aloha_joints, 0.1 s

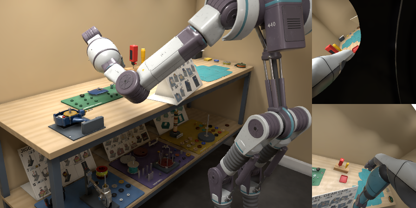R joints 119 21 -62 112 70 -114 81, 597 67 567, 0 0 -100, 100 0 0, 119, tips 21 -14 152, 30 130 154, 6 130 155. L joints 36 44 9 93 -100 99 116, 609 491 122, 1 -2 -100, -34 94 -2, 11, tips 24 -36 133, 26 -81 135, 8 -54 93. Torso joints 500. Base. Camera -923 989 584, 83 -42 -37, -44 -90 3
[0.620, 0.775, 0.155, 1.617, -1.745, 1.733, 2.023, 0.09, 0.024, -0.036, 0.133, 0.026, -0.081, 0.135, 0.008, -0.054, 0.093, 2.076, 0.361, -1.089, 1.957, 1.218, -1.991, 1.408, 1.00, 0.021, -0.014, 0.152, 0.030, 0.130, 0.154, 0.006, 0.130, 0.155, 0.500, 0.000, 0.000, 0.000]

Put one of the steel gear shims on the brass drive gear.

[0.650, 0.812, 0.096, 1.580, -1.684, 1.745, 1.957, 0.09, 0.024, -0.036, 0.133, 0.026, -0.080, 0.135, 0.008, -0.054, 0.093, 2.076, 0.362, -1.088, 1.957, 1.219, -1.991, 1.407, 1.00, 0.021, -0.014, 0.152, 0.030, 0.130, 0.154, 0.006, 0.130, 0.155, 0.500, 0.000, 0.000, 0.000]
